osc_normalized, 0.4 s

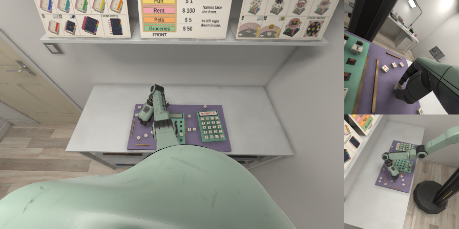R 483 341 891, -4 16 -99, -96 27 8, 7, tips 19 37 149, 21 73 150, 8 53 87, -14 49 77. Base. Camera 96 22 1754, 50 16 -85, 31 -95 0

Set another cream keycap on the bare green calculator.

[0.004, -0.013, 0.208, 0.001, 0.009, -0.275, 1.00, 0.005, -0.019, 0.005, 0.002, 0.010, 0.007, -0.002, 0.002, -0.029, 0.000, 0.004, -0.022, 0.000, 0.000, 0.000]
